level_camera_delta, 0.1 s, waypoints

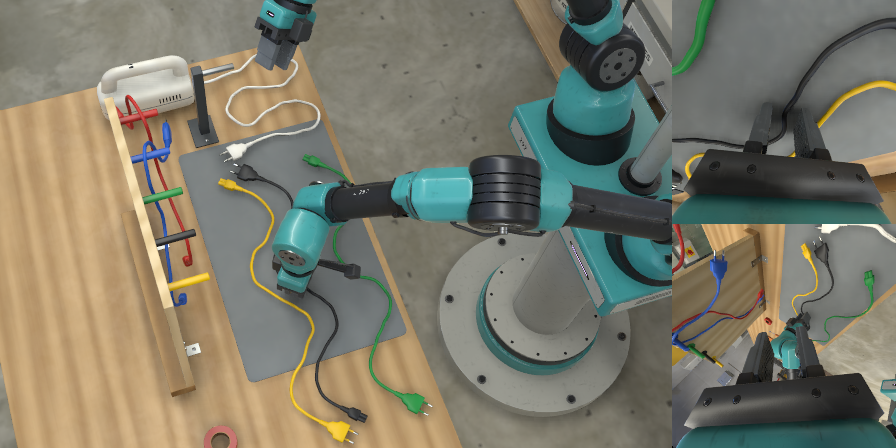R -39 1373 1026, -30 77 -56, 64 60 48, 30. L 18 1664 717, 1 100 0, -34 0 -94, 30. Camera 1676, 5 89 45, 100 -5 0

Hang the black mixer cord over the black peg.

R500500500501500501500 L500500500500500500470
